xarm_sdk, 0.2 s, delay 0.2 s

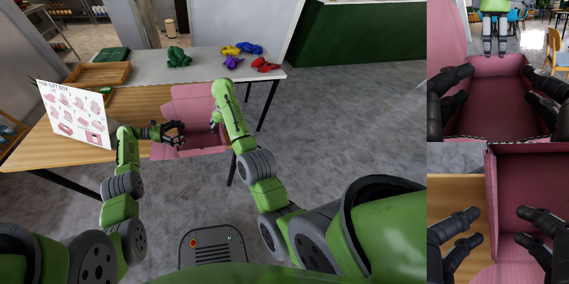R 597 -113 898, 7 -3 -100, -3 100 -3, 41, tips 19 -28 146, 18 29 146, -18 28 146, -18 -27 147. L 585 88 918, 1 -99 -10, -100 -1 -8, 55, tips 19 36 147, 18 -35 147, -18 -45 146, -18 43 146. Base. Camera 108 -9 1464, 59 -7 -81, -12 -99 0
right.set_servo_cartesian([597.0, -113.5, 898.2, -178.3, 3.9, -178.2])
right.set_gripper_position(275)
right.move_thumb(18.8, -27.5, 146.3)
right.move_index(18.4, 29.3, 146.2)
right.move_middle(-18.4, 28.3, 146.0)
right.move_ring(-18.4, -26.7, 146.6)
left.set_servo_cartesian([585.1, 88.5, 918.0, -142.7, -82.8, -126.7])
left.set_gripper_position(369)
left.move_thumb(18.6, 35.5, 146.7)
left.move_index(18.4, -35.1, 146.6)
left.move_middle(-18.4, -45.0, 146.0)
left.move_ring(-18.4, 42.8, 146.0)
base.move(0.0, 0.0, 0.0)

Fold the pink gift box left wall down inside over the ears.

right.set_servo_cartesian([593.2, -51.6, 879.1, -179.9, 3.1, -178.3])
right.set_gripper_position(438)
right.move_thumb(18.8, -40.2, 146.3)
right.move_index(18.4, 40.3, 146.2)
right.move_middle(-18.4, 40.0, 145.9)
right.move_ring(-18.4, -40.5, 146.6)
left.set_servo_cartesian([575.9, 133.5, 918.9, -118.5, -67.4, -152.5])
left.set_gripper_position(370)
left.move_thumb(18.6, 35.7, 146.7)
left.move_index(18.4, -35.3, 146.3)
left.move_middle(-18.4, -36.0, 147.0)
left.move_ring(-18.4, 36.0, 146.6)
base.move(-0.1, 0.0, 0.0)
